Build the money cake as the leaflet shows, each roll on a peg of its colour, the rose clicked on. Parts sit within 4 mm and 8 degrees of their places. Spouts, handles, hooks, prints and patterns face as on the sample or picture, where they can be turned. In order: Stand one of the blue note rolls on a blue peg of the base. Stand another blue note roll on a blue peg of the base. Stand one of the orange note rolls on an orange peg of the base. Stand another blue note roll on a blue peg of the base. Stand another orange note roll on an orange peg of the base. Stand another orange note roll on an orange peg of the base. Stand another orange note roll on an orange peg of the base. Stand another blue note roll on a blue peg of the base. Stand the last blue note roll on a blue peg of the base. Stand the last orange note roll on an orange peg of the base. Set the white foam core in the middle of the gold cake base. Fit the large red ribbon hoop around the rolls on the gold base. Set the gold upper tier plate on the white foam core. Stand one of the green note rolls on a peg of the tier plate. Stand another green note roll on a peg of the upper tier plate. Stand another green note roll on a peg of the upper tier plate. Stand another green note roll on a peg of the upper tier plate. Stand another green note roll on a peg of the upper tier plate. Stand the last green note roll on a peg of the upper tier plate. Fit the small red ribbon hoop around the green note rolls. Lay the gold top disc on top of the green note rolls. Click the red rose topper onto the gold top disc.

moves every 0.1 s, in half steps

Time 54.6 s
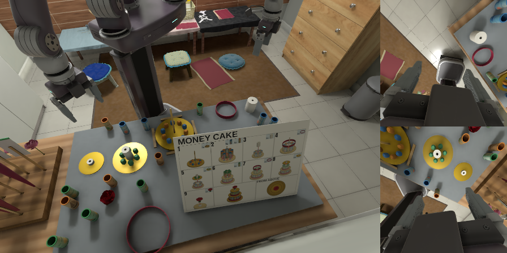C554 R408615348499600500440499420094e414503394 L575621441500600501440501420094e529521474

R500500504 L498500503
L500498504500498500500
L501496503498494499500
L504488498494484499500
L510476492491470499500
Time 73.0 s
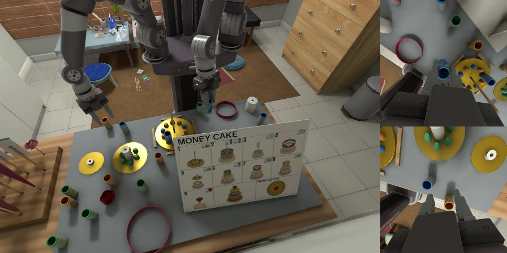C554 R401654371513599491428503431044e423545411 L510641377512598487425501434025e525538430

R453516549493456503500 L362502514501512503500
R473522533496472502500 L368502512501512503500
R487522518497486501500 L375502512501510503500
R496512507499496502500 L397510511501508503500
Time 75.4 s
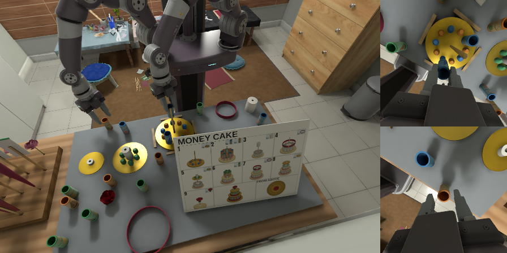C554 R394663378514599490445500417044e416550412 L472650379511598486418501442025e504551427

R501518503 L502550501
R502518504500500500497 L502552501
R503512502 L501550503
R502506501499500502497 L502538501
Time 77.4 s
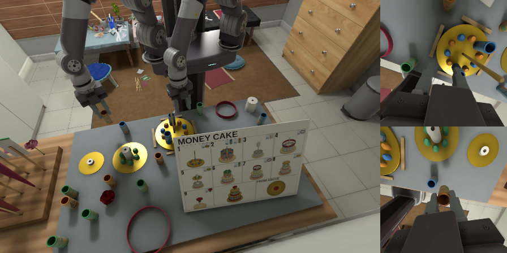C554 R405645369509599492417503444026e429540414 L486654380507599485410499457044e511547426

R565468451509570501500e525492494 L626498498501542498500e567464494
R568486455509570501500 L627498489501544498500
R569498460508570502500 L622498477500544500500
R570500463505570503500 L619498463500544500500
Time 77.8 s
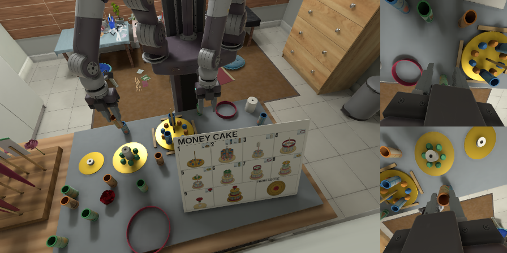C554 R421641358502600495400502499026e437539411 L515654377500599485400499491044e526541425

R571500469502570504500 L614498448499544497500
R572498474502570504500 L610498436497544498500
R574498480502572504500 L606500427497544498500
R576498483502572504500 L599500423497542498500
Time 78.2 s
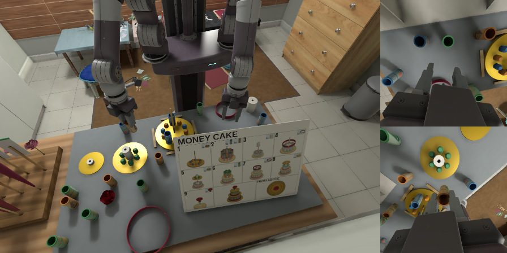C554 R434641353497600497410498543026e445539407 L535654366496599485402499520044e540543418

R577500489500572504500 L582508428497536498500
R580500493499570506500 L563518440497528498500
R578498499499570506500 L540522461498516499500
R579498502499570506500 L520520482498508499500
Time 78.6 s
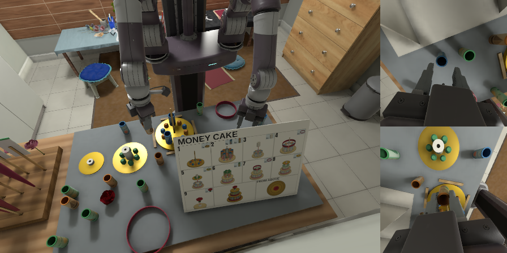C554 R450641351491600499443495582026e454540405 L549657354493599485408500539044e549550410

R581498505496572507500 L506512494
R581498510495570509500 L501504498
R575498511493564507500 L500500500
R567500509494558506500
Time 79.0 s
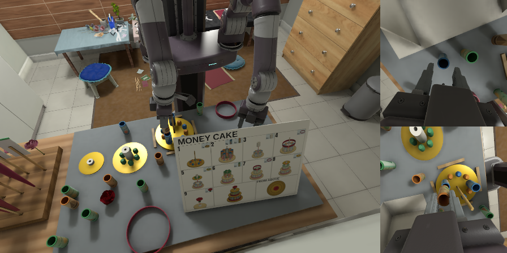C554 R469641353484599501495498600026e463541405 L550659353494599485409500541044e549552409

R553508509495546504500
R538518507496534502500
R522522506497520501500
R510520504
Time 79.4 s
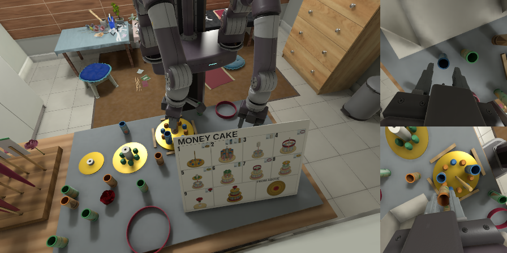C554 R476644354482598503516500599026e468544403 L550659353494599484409501541044e549552409

R503512502500502500500
hold
hold
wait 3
R496500502
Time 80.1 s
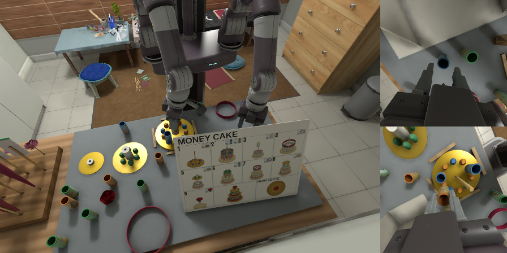C554 R476646354482598503517500599026e469545402 L550659353494599484409501541044e549552409

hold
hold
hold
R500502500 L500506500
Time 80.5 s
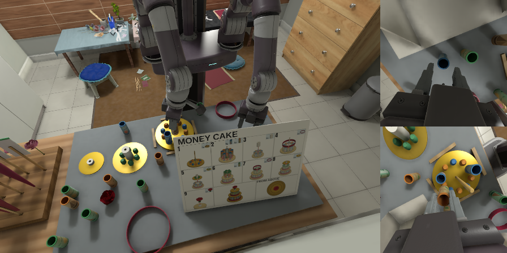C554 R476646354482598503517500599026e469545402 L550659353494599484409501541044e549552409

R500510500 L498514499499500502500
R500526500499502502500 L498518499
R499542502 L499518497498502499497
R499554502 L501520498498502499496
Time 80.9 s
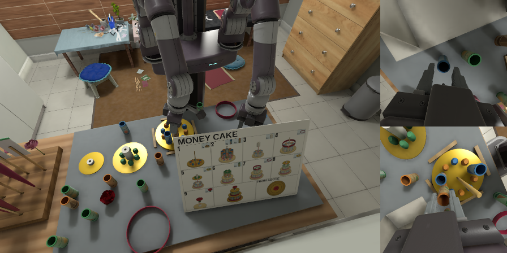C554 R476653353482598503518501598026e470548399 L550663352493598484409501541040e549554407

R500556504 L500520500500500500497
R500550504 L499518502
R499538502 L499512502500500500497
R499524502 L499508502
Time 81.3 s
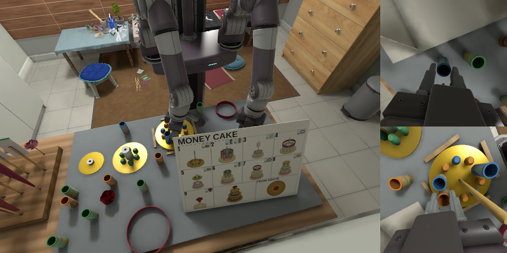C554 R476663354482598503518500598026e471554395 L550667352493599484409500541034e549557405

R501514503500500500510 L501504503497500501497
L501502503
L501500503500500500497
R499498502 L499498502
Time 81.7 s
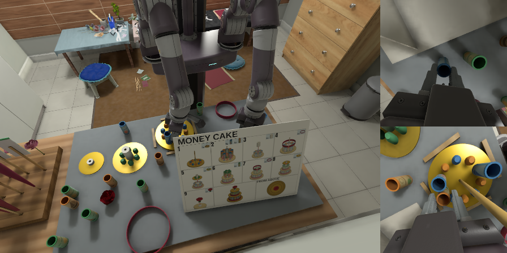C554 R476665354482598503518500598036e472555394 L550667352493598483409500541029e550557405

L499498502500500500497
hold
R499496502
R497488501498496499500 L499492502
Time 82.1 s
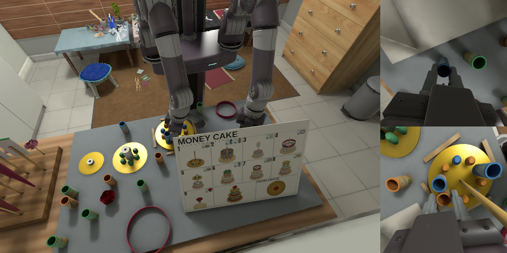C554 R476664354482598503517500599036e472555394 L550667352493598484409500541027e550557405

R491478495499492497500 L499480502
R478460486501482498500 L493456503500502500500
R462446474502468497500 L482430503500504500497
R443454463501450494500 L454410507500512500496
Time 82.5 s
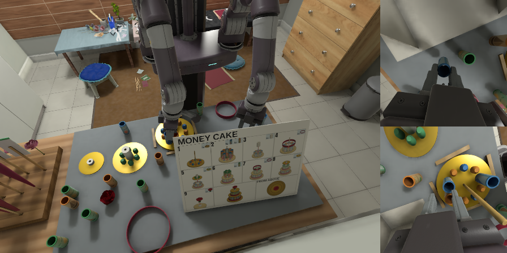C554 R470656349484599500499499600036e468551396 L547657352493598484410500543026e548552409

R428472453501440494508 L424402509500518500508
R420488446501432494500 L396416513503526499500
R420496443500430496500 L377438513503530499508
R420500443499428497500 L367466514502534501500
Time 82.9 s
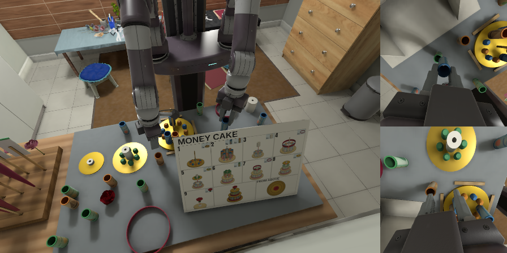C554 R453654338489599495452499588044e458550393 L525641354491599486420501559026e539543417

R419500445497428498500 L365486518501534503500
R419498445497428498500 L365498518501534503500
R417498444496428500500 L369500518499532502500
R420500443494428501500 L385508516499528502500
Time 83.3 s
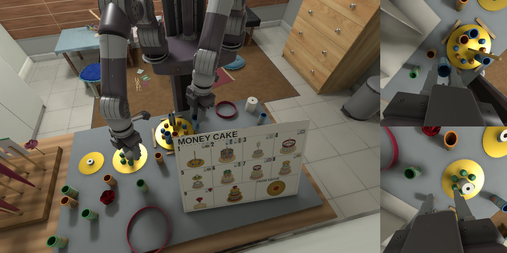C554 R438653327494599490418501557044e447555388 L500640356488599488434501575026e526545417

R420498443493428503500 L407518513499524502500
R423498446492430502500 L441524508501516503500
R428500449492434502500 L471522505501508503500
R439508458492444505500 L491514504
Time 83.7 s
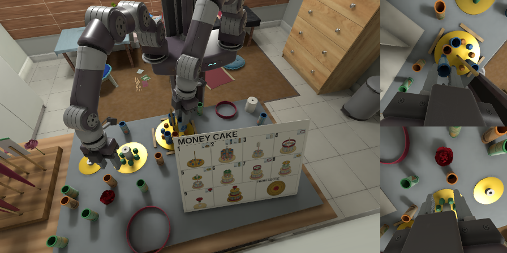C554 R422654315500599485400502510044e437563383 L486645358486599490443501582026e519550416

R453516469492458505500 L498504503
R472520480495474504500
R486520492496486502500
R498512499
